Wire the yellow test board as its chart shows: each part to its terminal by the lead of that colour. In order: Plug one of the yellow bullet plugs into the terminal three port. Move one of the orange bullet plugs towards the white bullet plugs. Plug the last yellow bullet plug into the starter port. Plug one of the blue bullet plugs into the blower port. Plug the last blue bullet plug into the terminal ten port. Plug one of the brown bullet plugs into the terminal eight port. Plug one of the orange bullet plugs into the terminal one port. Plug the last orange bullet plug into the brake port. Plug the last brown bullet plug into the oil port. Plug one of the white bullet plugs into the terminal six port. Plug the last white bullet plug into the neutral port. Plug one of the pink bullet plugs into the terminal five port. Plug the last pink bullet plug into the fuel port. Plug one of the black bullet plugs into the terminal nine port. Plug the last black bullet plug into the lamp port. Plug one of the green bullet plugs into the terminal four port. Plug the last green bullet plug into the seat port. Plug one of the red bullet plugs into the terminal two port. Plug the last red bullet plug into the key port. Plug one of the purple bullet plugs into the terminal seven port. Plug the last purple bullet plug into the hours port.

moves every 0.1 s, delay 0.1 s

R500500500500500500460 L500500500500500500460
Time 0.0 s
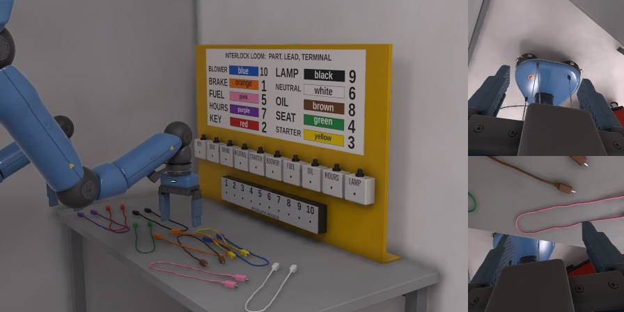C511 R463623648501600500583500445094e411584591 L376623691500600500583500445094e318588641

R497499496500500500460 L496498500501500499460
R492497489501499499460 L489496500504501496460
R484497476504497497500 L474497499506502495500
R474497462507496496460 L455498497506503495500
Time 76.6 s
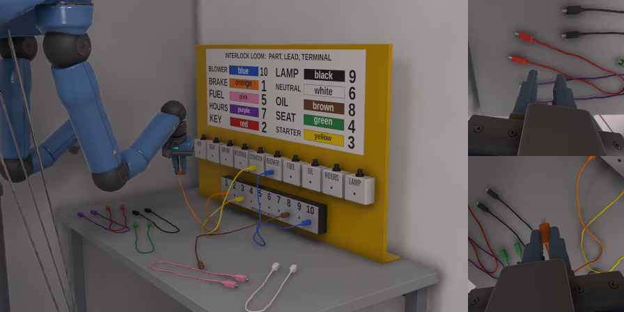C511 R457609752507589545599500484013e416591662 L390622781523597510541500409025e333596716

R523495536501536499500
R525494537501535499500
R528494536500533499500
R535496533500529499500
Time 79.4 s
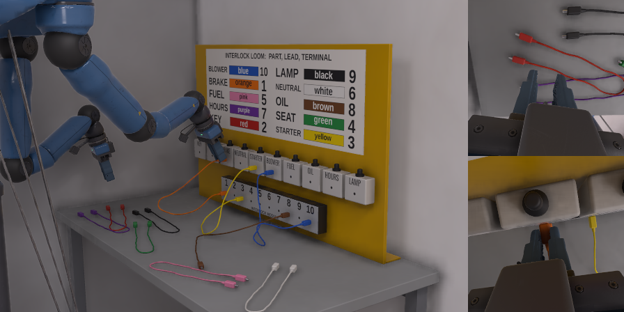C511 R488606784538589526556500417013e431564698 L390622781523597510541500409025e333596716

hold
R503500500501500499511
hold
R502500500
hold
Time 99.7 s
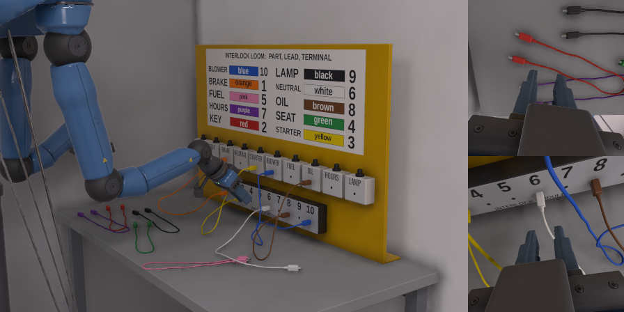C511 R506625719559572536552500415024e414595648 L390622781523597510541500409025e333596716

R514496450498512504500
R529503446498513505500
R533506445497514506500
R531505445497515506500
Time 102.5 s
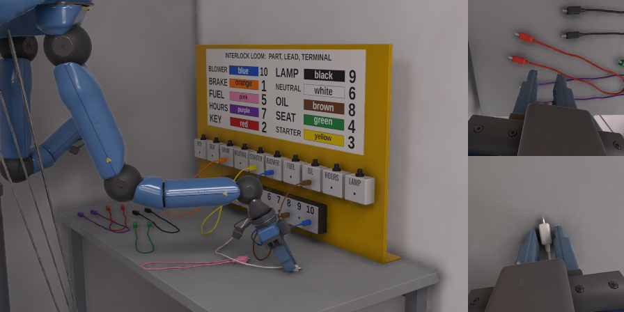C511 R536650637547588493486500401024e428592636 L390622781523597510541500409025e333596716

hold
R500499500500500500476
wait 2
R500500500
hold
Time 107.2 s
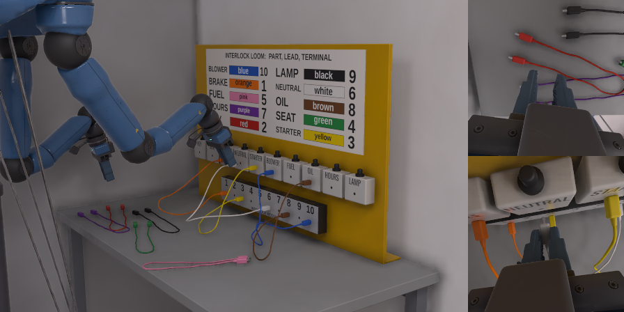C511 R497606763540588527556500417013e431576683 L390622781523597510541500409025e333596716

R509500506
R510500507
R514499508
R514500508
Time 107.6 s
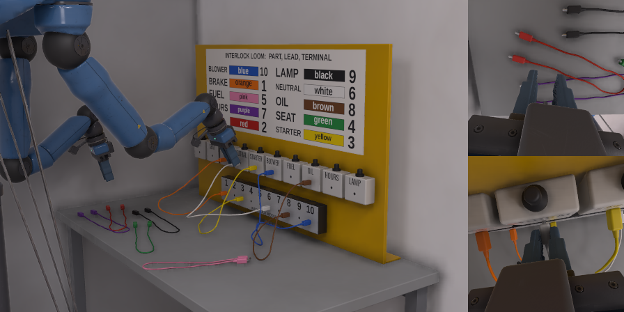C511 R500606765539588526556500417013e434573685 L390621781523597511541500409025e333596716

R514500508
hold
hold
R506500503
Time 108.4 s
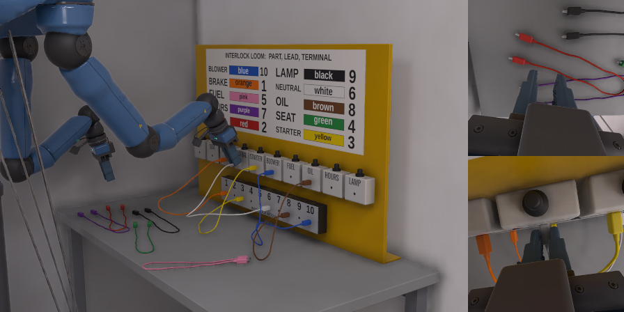C511 R501606765539588527556500417013e434573686 L391622781523597510541500409025e333596716

hold
R502499500500500499511
hold
hold
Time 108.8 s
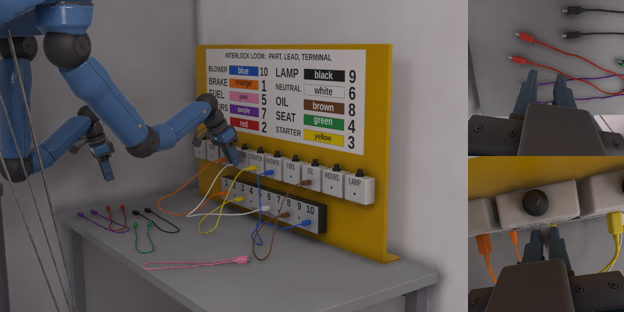C511 R501606765540588527556500417013e434573686 L390622781523597510541500409025e333596716

hold
R500500500
hold
R498499499
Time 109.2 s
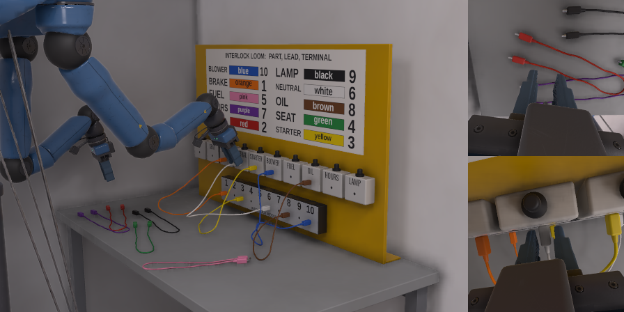C511 R501606765540587527556500417024e434573686 L391622781523597510541500409025e333596716

R493494496
R485487490
R474478480501501500500
R470475470501502499500
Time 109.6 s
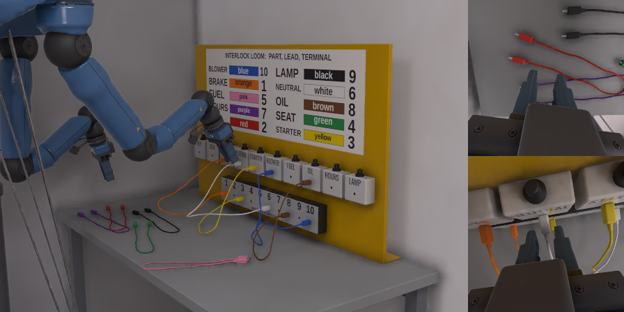C511 R497602762541587527556500417024e432575684 L391622781523597510541500409025e333596716

R480489454501504498500
R495506442501505498500
R505516437501506498500
R510520437501507497500
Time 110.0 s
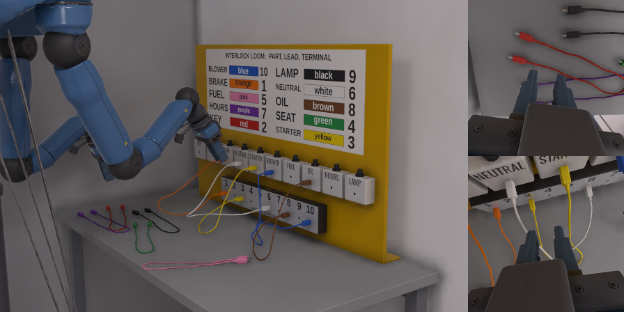C511 R490599741545585527551500414024e424586671 L390622781523597510541500409025e333596716

R511521438502508496500
R510520438502508496500
R510520438501508496500
R510520439501509495500
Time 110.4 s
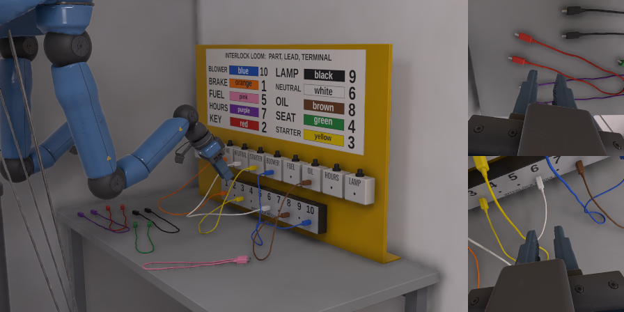C511 R495608713552582524540501409024e415594651 L391622781523597510541500409025e333596716

R510520439501509495500
R510521439501508495500
R511521439501508496500
R510521439501508496500
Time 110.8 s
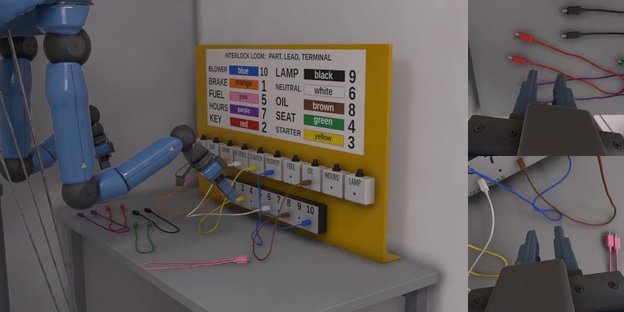C511 R499617686560578518529500404024e401597637 L390622781523597510541500409025e333596716

R510523440501507496500
R509527444500506496500
R507536458500505497500
R504541473500503498500
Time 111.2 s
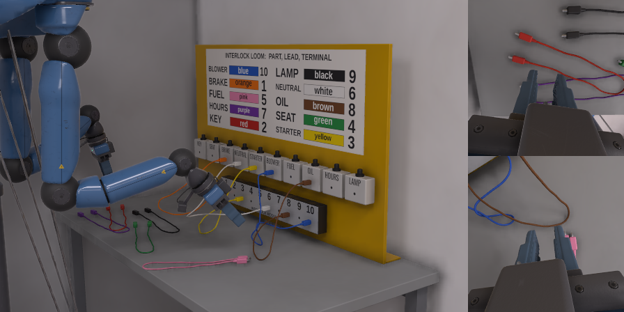C511 R503628661566574513519500402024e390596632 L390622781523597510541500409025e333596716

R502535487500502499500
R501524497
R500512500
hold
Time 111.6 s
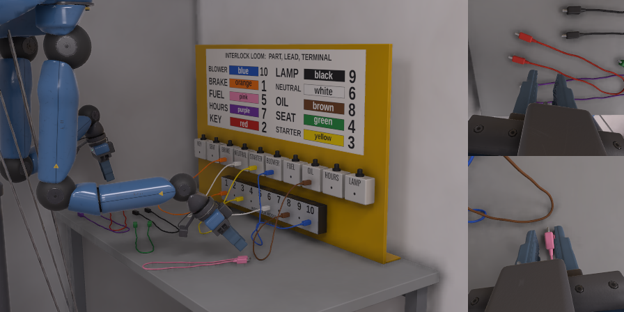C511 R504642656567573512517500401024e387596632 L390622781523597510541500409025e333596716

hold
R501500501500500500495
R505500501
R510501501500500501500
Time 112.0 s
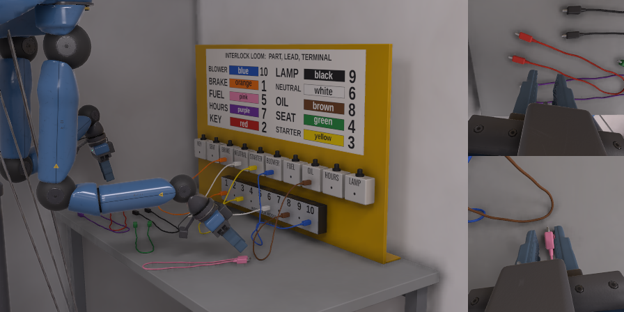C511 R505642656567573512517500401024e387596632 L390622781523597510541500409025e333596716

R516502501499501504500
R520504502499502506500
R519511502499502505500
R513516501499501504500
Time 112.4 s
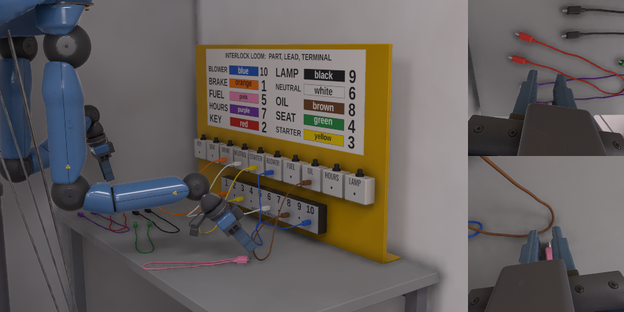C511 R512644657563577510515500401019e396597634 L390622781523597510541500409025e333596716

R506515501
R501511500
R495505499
R490501498
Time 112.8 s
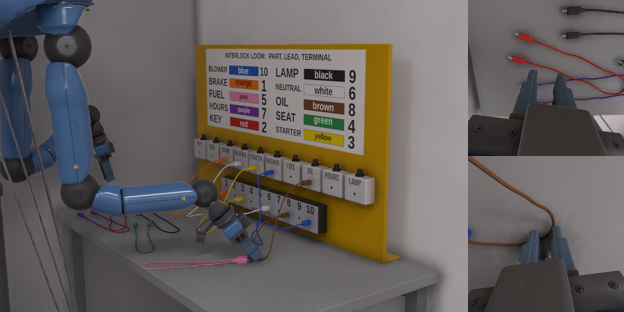C511 R514650657561579509514500401019e401597635 L390622781523597510541500409025e333596716

R488500498
R489500499
R493500499
hold
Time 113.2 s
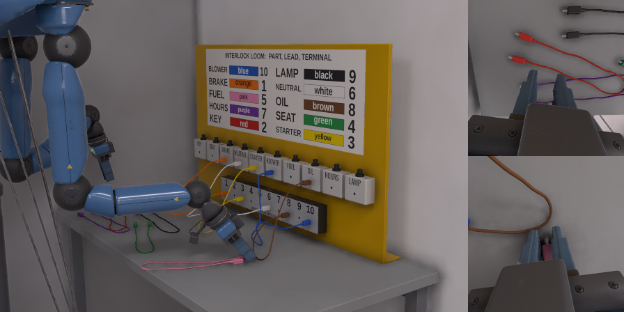C511 R510650657561579509514500401019e397597634 L390622781523597510541500409025e333596716

hold
hold
R500500500500500500481
hold
hold
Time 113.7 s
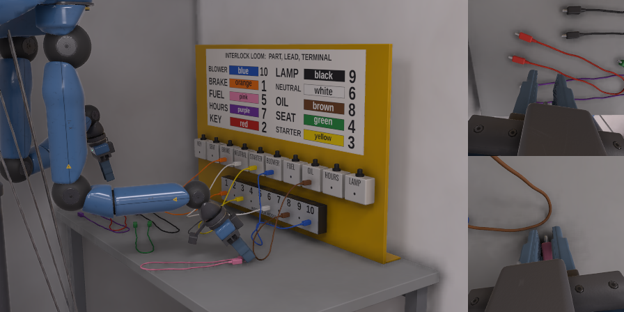C511 R509650656561579509514500401019e396597634 L390622781523597510541500409025e333596716

hold
hold
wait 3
R500497501
R499494502
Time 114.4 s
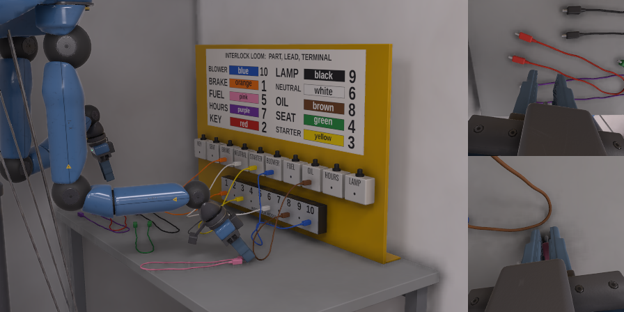C511 R509650656561579509514500401013e396597634 L390622781523597510541500409025e333596716

R495491506500496500500
R490489513500491500500
R486490519500487500500
R483496522500484500500
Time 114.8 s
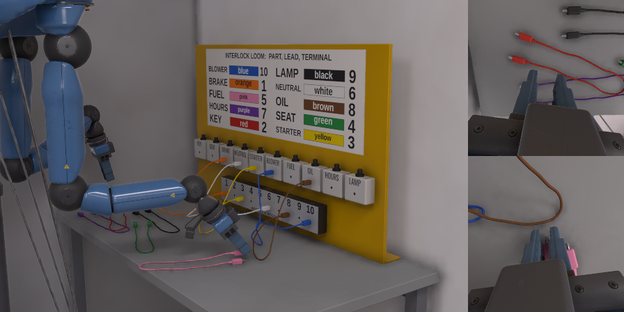C511 R506646661560579514523500403013e394597634 L390622781523597510541500409025e333596716

R482502522500486500500
R484507520500491500500
R488510515
R494510508
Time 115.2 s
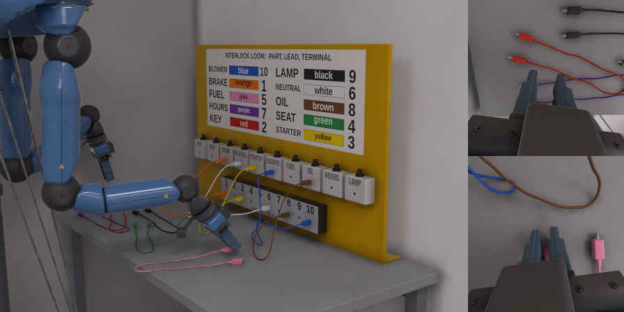C511 R499647670557579524540499408013e390596632 L390622781523597510541500409025e333596716

R498507503
hold
hold
hold
R500500500500499500511
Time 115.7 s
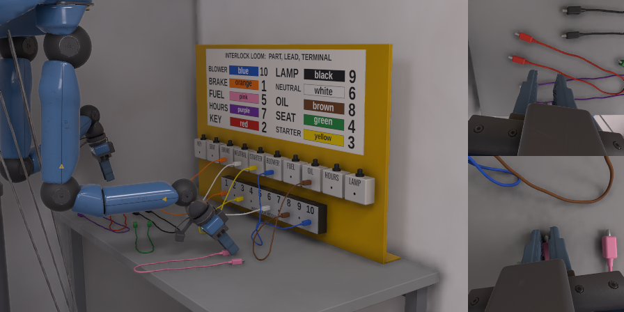C511 R498650671557579524540500408013e390596632 L390622781523597510541500409025e333596716

hold
hold
hold
hold
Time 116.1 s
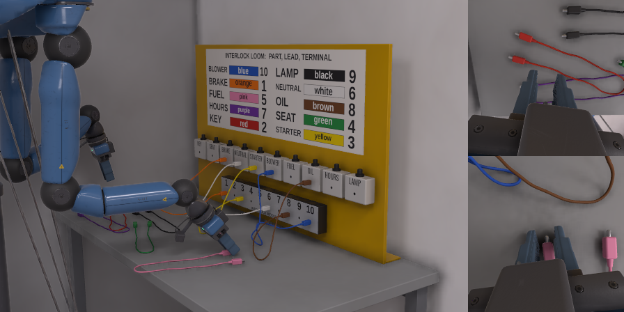C511 R498650671556579525541500409024e390596632 L390622781523597510541500409025e333596716

hold
R499497499
R499493499
R497489499
R493483497
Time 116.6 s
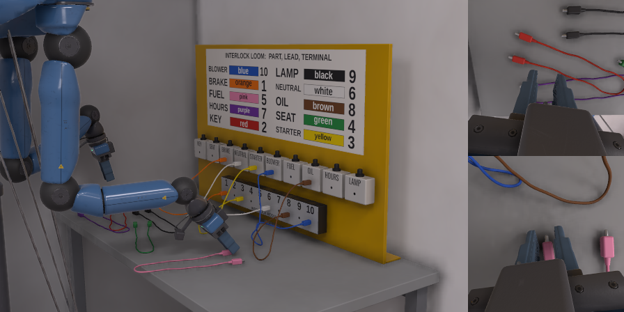C511 R498648671557579525541500409024e389596632 L390622781523597510541500409025e333596716

R490484496
R490490496
R493496497
hold
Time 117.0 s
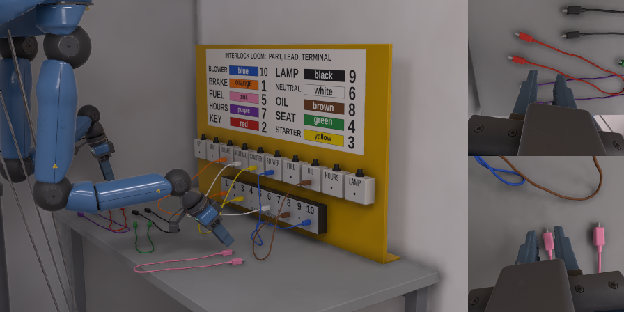C511 R494642669557579525541500409024e385596630 L390622781523597510541500409025e333596716

hold
hold
R500499500
R499500500
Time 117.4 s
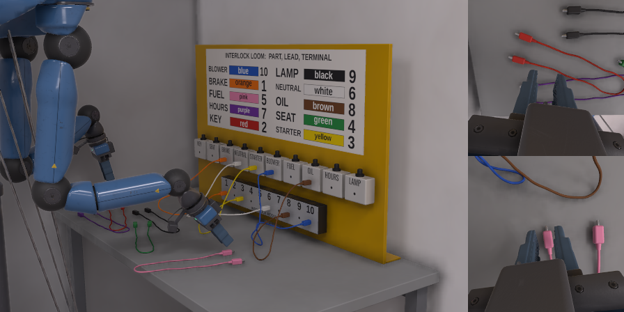C511 R494642669556579525541500409024e385595630 L390622781523597510541500409025e333596716

R498503499501501499500
R497506498501501498500
R499511499502501495500
R500515500503501493500
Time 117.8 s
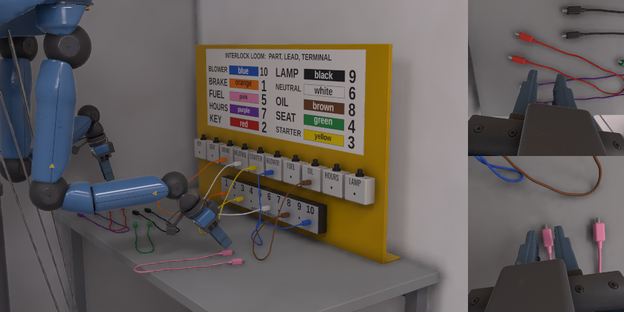C511 R493644669559577525540500408024e383595630 L390622781523597510541500409025e333596716

R500513500503501495500
R500509500
hold
R500501500
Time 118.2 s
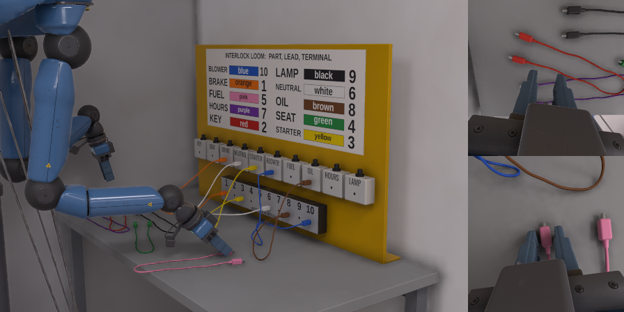C511 R493649669563573527539500408024e381595629 L390622781523597510541500409025e333596716

hold
hold
R500500500500500500476
hold
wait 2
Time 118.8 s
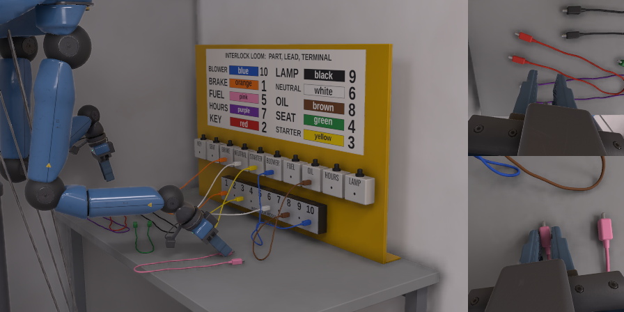C511 R493650669563573527539500408013e381595629 L390622781523597510541500409025e333596716

hold
hold
R499498500
R499491500
R500480500
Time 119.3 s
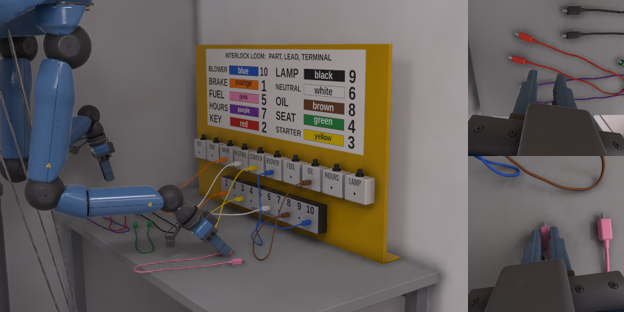C511 R493649669563573527539500408013e381595629 L390622781523597510541500409025e333596716

R501463500
R500450502500499500500
R499449515500497500500
R499455530500495500500
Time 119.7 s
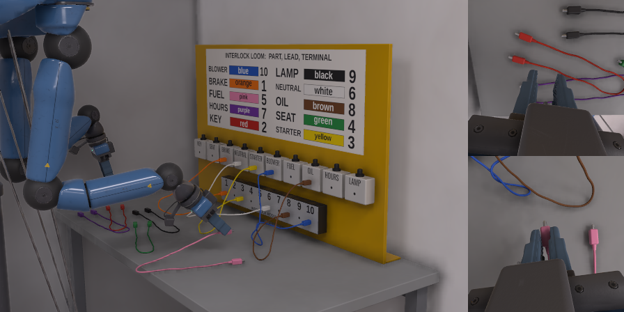C511 R493631670563573528540500408013e380595629 L390622781523597510541500409025e333596716

R498471546499494500500
R498485558500493500500
R497492563500493500500
R498494564500493501500
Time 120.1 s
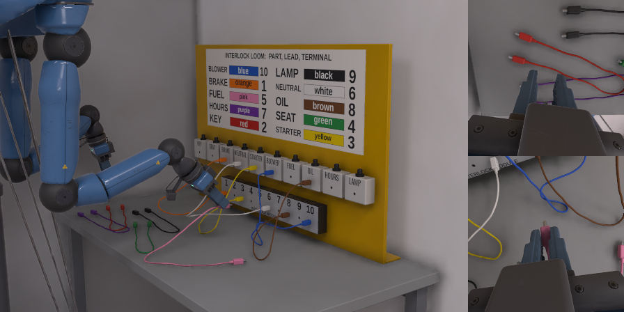C511 R492620691560573533548500412013e390596629 L390622781523597510541500409025e333596716

R505500562500494501500
R515506558501495500500
R527515551501497500500
R535523544500498500500
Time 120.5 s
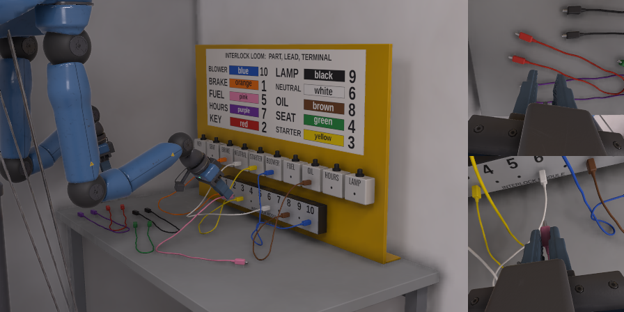C511 R496621718557573537554500416013e404596640 L390622781523597510541500409025e333596716

R535527540
R530527537
R520521528
R511514518
